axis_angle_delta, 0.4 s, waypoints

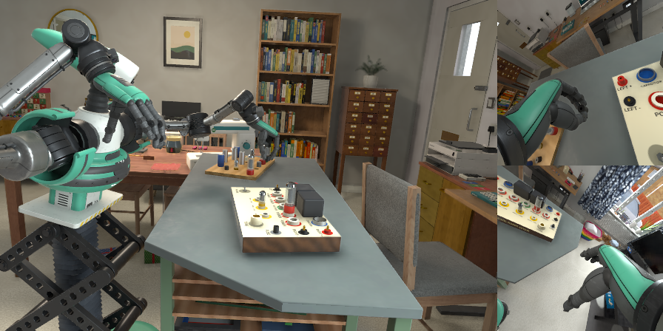R 342 -327 289, 1 0 -100, 100 0 1, 96, tips 15 -12 123, 21 106 124, 4 106 125, -13 107 122, -28 104 102. L 570 268 148, -1 -1 -100, -83 -56 1, 10, tips 15 -36 124, 24 -60 125, 6 -61 125, -10 -43 55, -22 -42 51. Base. Camera 684 -1038 433, -13 96 -24, 99 15 5

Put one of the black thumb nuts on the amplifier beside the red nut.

right position: 0.0 0.0 0.0; rotation: 0.89 0.40 0.22 0.1
left position: 4.2 -7.3 -3.0; rotation: 0.01 -0.02 1.00 13.3; gripper: 0.0; thumb: 0.2 -1.8 -0.7; index: -0.2 0.9 -0.3; middle: 0.0 0.8 -0.4; ring: 0.0 0.0 0.0; little: 0.0 0.0 0.0
base: 0.0 0.0 0.0
